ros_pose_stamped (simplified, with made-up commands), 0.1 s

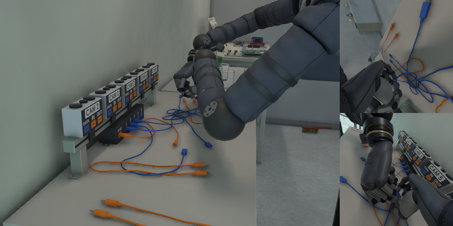R 443 -194 78, -14 16 -98, 57 82 5, 4, tips 18 33 106, 18 60 108, 7 44 65, -10 42 58, -21 41 53. L 432 -183 80, 68 -41 -61, 66 70 27, 2, tips 18 -35 105, 18 -60 107, 6 -44 73, -10 -40 65, -21 -39 58. Base. Camera 237 956 397, 23 -92 -31, -97 -24 1
right_pose: {position: {x: 0.4432, y: -0.1940, z: 0.0776}, orientation: {x: -0.295, y: -0.949, z: -0.057, w: 0.093}}
right_gripper: {position: 0.0036}
right_thumb: {thumb_x: 0.0180, thumb_y: 0.0332, thumb_z: 0.1060}
right_index: {index_x: 0.0184, index_y: 0.0597, index_z: 0.1082}
right_middle: {middle_x: 0.0067, middle_y: 0.0439, middle_z: 0.0650}
right_ring: {ring_x: -0.0099, ring_y: 0.0419, ring_z: 0.0582}
right_little: {little_x: -0.0214, little_y: 0.0411, little_z: 0.0528}
left_pose: {position: {x: 0.4317, y: -0.1833, z: 0.0798}, orientation: {x: 0.384, y: 0.810, z: -0.044, w: 0.441}}
left_gripper: {position: 0.0021}
left_thumb: {thumb_x: 0.0178, thumb_y: -0.0346, thumb_z: 0.1054}
left_index: {index_x: 0.0183, index_y: -0.0595, index_z: 0.1068}
left_middle: {middle_x: 0.0064, middle_y: -0.0438, middle_z: 0.0726}
left_ring: {ring_x: -0.0098, ring_y: -0.0401, ring_z: 0.0648}
left_little: {little_x: -0.0214, little_y: -0.0391, little_z: 0.0584}
base: {forward: 0.0000, left: 0.0000, turn_left: 0.000}

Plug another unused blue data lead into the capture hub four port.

right_gripper: {position: 0.0000}
right_thumb: {thumb_x: 0.0188, thumb_y: 0.0354, thumb_z: 0.1048}
right_index: {index_x: 0.0189, index_y: 0.0564, index_z: 0.1068}
right_middle: {middle_x: 0.0067, middle_y: 0.0443, middle_z: 0.0648}
right_ring: {ring_x: -0.0100, ring_y: 0.0419, ring_z: 0.0581}
right_little: {little_x: -0.0211, little_y: 0.0411, little_z: 0.0529}
left_pose: {position: {x: 0.4340, y: -0.1848, z: 0.0803}, orientation: {x: 0.384, y: 0.810, z: -0.043, w: 0.441}}
left_gripper: {position: 0.0024}
left_thumb: {thumb_x: 0.0178, thumb_y: -0.0336, thumb_z: 0.1064}
left_index: {index_x: 0.0183, index_y: -0.0595, index_z: 0.1078}
left_middle: {middle_x: 0.0064, middle_y: -0.0438, middle_z: 0.0746}
left_ring: {ring_x: -0.0098, ring_y: -0.0401, ring_z: 0.0658}
left_little: {little_x: -0.0208, little_y: -0.0390, little_z: 0.0591}
base: {forward: -0.0001, left: 0.0000, turn_left: 0.000}
